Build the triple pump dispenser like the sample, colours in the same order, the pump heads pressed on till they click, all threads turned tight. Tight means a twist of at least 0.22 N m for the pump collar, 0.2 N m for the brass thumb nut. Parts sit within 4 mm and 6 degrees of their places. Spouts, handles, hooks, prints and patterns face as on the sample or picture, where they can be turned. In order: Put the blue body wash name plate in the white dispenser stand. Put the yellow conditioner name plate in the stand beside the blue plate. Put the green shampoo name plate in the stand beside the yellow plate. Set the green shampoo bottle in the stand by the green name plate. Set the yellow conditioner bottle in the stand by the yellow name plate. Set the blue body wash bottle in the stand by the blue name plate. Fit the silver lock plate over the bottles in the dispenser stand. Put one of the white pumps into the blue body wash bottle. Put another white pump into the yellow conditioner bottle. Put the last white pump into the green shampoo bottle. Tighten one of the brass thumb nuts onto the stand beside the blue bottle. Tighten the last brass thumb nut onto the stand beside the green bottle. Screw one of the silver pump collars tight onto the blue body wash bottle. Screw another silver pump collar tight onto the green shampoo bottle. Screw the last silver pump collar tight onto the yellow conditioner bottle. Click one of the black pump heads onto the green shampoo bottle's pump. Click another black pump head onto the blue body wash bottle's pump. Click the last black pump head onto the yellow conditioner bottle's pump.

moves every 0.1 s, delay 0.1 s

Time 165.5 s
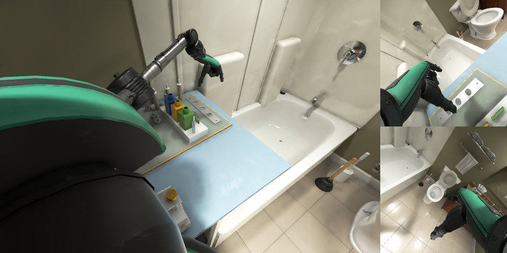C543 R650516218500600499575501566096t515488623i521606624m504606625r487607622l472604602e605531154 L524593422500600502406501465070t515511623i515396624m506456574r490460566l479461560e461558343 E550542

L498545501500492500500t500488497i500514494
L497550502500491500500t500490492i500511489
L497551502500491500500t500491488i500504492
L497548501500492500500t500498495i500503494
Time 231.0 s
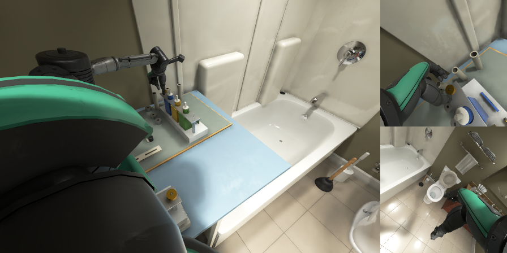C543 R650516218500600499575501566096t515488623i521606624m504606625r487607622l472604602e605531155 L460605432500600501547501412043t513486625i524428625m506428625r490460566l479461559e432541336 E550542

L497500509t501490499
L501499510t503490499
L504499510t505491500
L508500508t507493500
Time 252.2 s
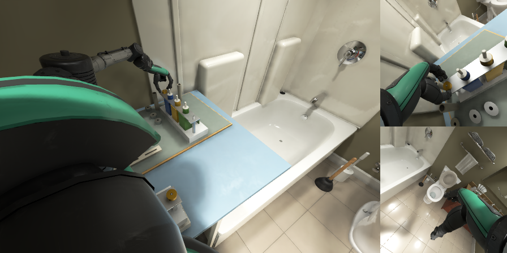C543 R650516218500600499575501566096t515488623i521606624m504606625r487607622l472604602e606531154 L464602429500600501416500445034t516477624i524429625m506428625r490460563l479461557e433543336 E550542

L482482471500514500500r500500502
L476495462500516500500r500500502l500500502
L473508458499517500500r500500502e470493477
L473515457499517500500e473496477
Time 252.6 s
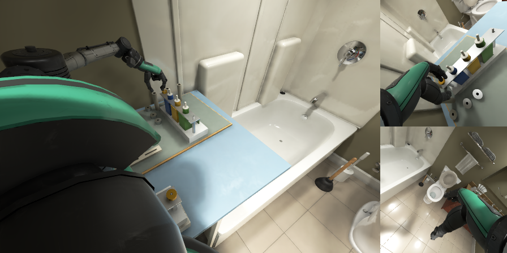C543 R650516218500600499575501566096t515488623i521606624m504606625r487607622l472604602e605531155 L457597416499600502407500463034t515477624i524429625m506428625r490460565l478461559e423538330 E550542

L474518458499517500500l501500500e477497477
L474518458499517500500e480496478
L473519457499518500500
L474519457499518500500
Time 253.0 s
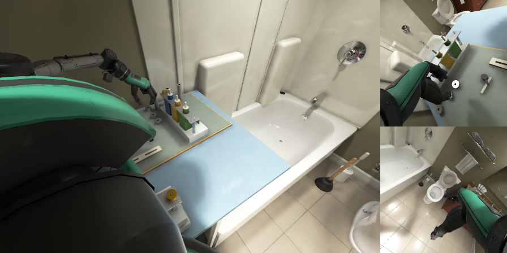C543 R650516218500600499575501566096t515488623i521606624m504606625r487607622l472604602e605531154 L446605398499600502401499488034t515478624i524429625m506428625r490460566l479461559e412537319 E550542

L474519457499517500500
L473518458499517500500
L473518458499517500500
L474518458499517500500
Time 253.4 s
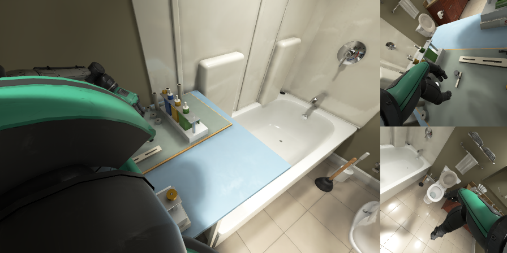C543 R650516218500600499575501566096t515488623i521606624m504606625r487607622l472604602e606531155 L435613379499600502401499514034t515478624i524429625m506428625r490460566l479461559e406535310 E550542

L474518458499517500500
L474518458499517500500
L474518458499517500500
L476519461499516500500
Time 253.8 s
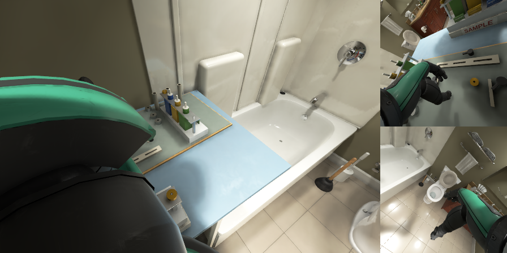C543 R650516218500600499575501566096t515488623i521606624m504606625r487607622l472604602e605531155 L424621361500600502408499539034t515478624i524429625m506428625r490460566l479461559e402535302 E550542

L479519466499514500500
L486519477499511500500
L493518489500507500500
L497511497
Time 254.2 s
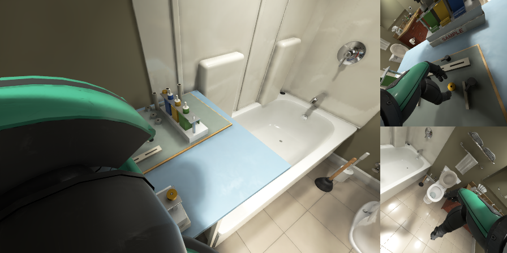C543 R650516218500600499575501566096t515488623i521606624m504606625r487607622l472604602e606531155 L416629348500600501417500556034t515478624i524429625m506428625r490460566l479461559e400535297 E550542

L499503500500501500500
L500500500
hold
L501500500
L501505500500500501500
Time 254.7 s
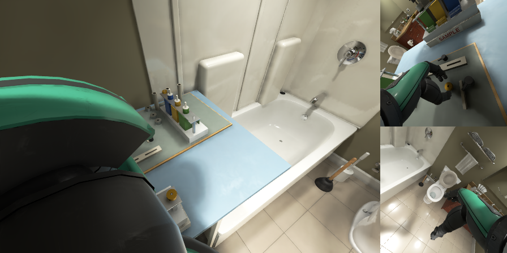C543 R650516218500600499575501566096t515488623i521606624m504606625r487607622l472604602e605531155 L416631348500600501418500557034t515478624i524429625m506428625r490460566l479461559e400536298 E550542

L501511500
L501513500
L501510500
L500506500
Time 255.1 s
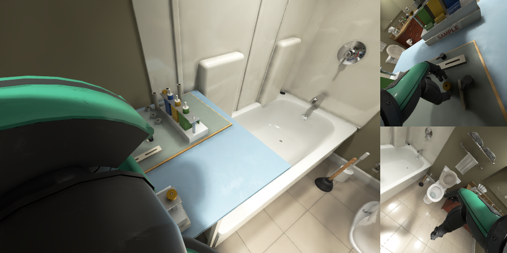C543 R650516218500600499575501566096t515488623i521606624m504606625r487607622l472604602e605531155 L416635348499600501418499557034t515478624i524429625m506428625r490460566l479461559e401537300 E550542

hold
hold
Lt499498500i500502500m500502500
Lt500495500i500505500m500504500
